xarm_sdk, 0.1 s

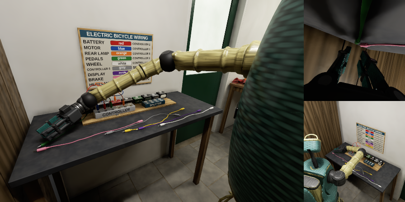R 831 249 56, -10 94 -34, -99 -10 0, 30. Base. Camera 194 378 408, 54 -75 -37, -80 -59 3
arm.set_servo_cartesian([830.7, 249.2, 56.5, 179.7, 70.4, -84.4])
arm.set_gripper_position(225)
base.move(0.0, 0.0, 0.0)

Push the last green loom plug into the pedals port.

arm.set_servo_cartesian([831.9, 249.6, 53.1, 180.1, 70.2, -84.3])
